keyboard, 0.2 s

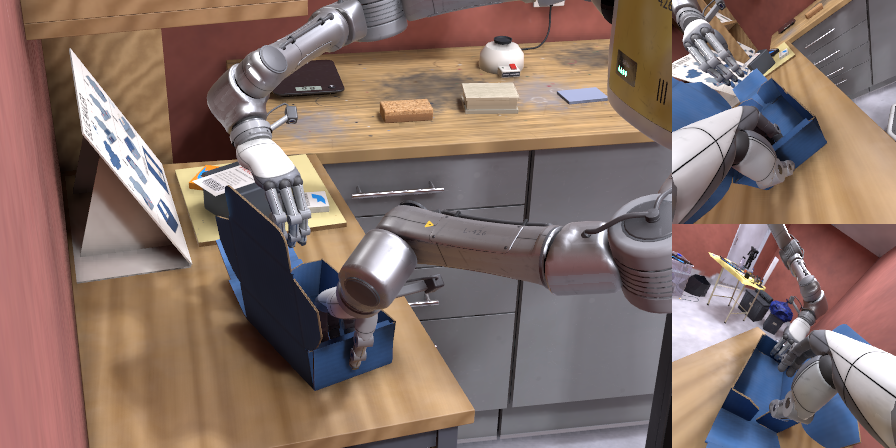R -78 779 1421, 10 97 -22, 42 -24 -87, 45, tips 14 20 134, 24 81 135, 6 81 135, -11 82 132. L 15 876 1231, 0 100 0, 42 0 -91, 4, tips 17 -42 133, 24 -63 134, 6 -61 134, -12 -60 131. Base. Camera 911, 0 47 88, 100 1 0

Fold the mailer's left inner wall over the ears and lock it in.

R> x1 L> a1 r1 i5 q1 j3 x4
